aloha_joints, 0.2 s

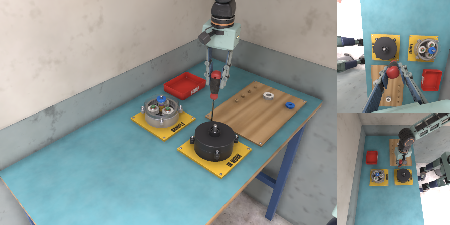R joints 24 30 39 91 -21 66 -87, 544 36 1099, 1 0 -100, 96 29 0, 32. Torso joints 417. Base. Camera 83 720 1583, 56 -57 -60, -72 -70 -1
[0.422, 0.524, 0.685, 1.587, -0.360, 1.154, -1.525, 0.23, 0.417, 0.000, 0.000, 0.000]

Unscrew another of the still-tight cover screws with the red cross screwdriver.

[0.358, 0.506, 0.597, 1.577, -0.311, 1.152, -1.064, 0.00, 0.417, 0.000, 0.000, 0.000]
